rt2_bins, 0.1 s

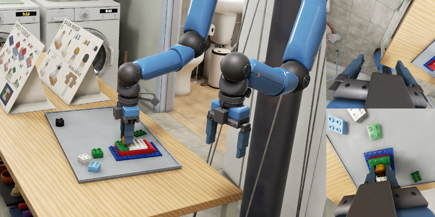R 486 -181 68, 0 0 -100, -40 -92 0, 30. L 496 230 206, 0 0 -100, 0 -100 0, 94. Base. Camera 1514 973 808, -67 -65 -38, -71 70 7

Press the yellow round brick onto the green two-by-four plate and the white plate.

0 128 128 126 128 128 128 201 128 128 128 128 128 128 0 128 128 128
